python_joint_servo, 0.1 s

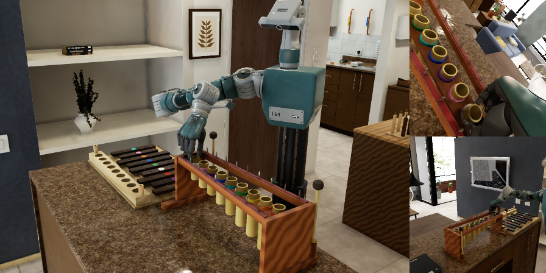R joints 54 62 -46 134 53 -91 59, 457 -179 180, -1 0 -100, 100 1 -1, 22, tips 15 21 124, 15 73 125, 6 43 74, -10 40 65, -21 39 58. Torso joints 875. Base. Camera 1519 431 663, -83 -45 -32, -48 88 1
arm.servo_j([0.942, 1.080, -0.810, 2.345, 0.924, -1.594, 1.022])
arm.gripper.move(0.022)
arm.move_thumb(0.015, 0.021, 0.124)
arm.move_index(0.015, 0.073, 0.125)
arm.move_middle(0.006, 0.043, 0.074)
arm.move_ring(-0.010, 0.040, 0.065)
arm.move_little(-0.021, 0.039, 0.058)
torso.move(0.875)
base.move(0.000, 0.000, 0.000)

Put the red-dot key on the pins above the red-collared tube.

arm.servo_j([1.023, 1.061, -0.781, 2.337, 1.003, -1.663, 1.013])
arm.move_ring(-0.010, 0.040, 0.066)
arm.move_little(-0.021, 0.039, 0.059)
